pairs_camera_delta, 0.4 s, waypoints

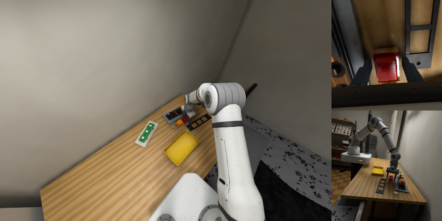R 164 71 891, 0 65 76, 54 64 -55, 59. Base. Head 45 50. Camera 1633, 0 -64 -77

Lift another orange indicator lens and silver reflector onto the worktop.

position x=+0 y=-30 z=-29 | base forward=+0 left=+0 turn_left=+0.0
